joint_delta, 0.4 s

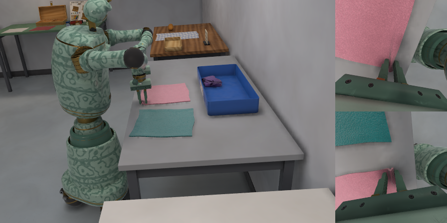R joints 116 36 -118 136 -126 89 -18, 366 -159 815, 4 -10 -99, -100 -2 -4, 21. L joints 101 32 -101 135 102 -92 44, 355 79 815, 4 -10 -99, -100 -4 -4, 15. Torso joints 209. Base. Camera 518 -1773 1510, -1 90 -43, 100 -2 -7

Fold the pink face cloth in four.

R493495495481505496487488 L493503501488501505482490 T499 B500500500
